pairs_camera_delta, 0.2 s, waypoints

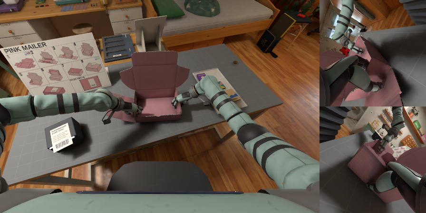R 102 1 727, -17 55 82, -98 -3 -19, 4, tips 13 35 103, 19 50 105, 3 51 103. L -133 34 676, -2 32 95, -99 11 -6, 35, tips 13 -15 105, 17 -63 105, 3 -63 105. Base. Head 0 55. Camera 626, 0 -54 -84

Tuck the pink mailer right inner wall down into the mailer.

R: position x=+0 y=+2 z=+3 rotation rx=-0.3 ry=-0.1 rz=-0.1 grip=-4 thumb thumb_x=+2 thumb_y=+19 thumb_z=-8 index index_x=-1 index_y=-11 index_z=-4 middle middle_x=+0 middle_y=-2 middle_z=-1 | L: position x=+0 y=+0 z=+0 grip=-11 thumb thumb_x=+0 thumb_y=-6 thumb_z=-1 index index_x=+0 index_y=+5 index_z=+0 middle middle_x=+0 middle_y=+4 middle_z=+0
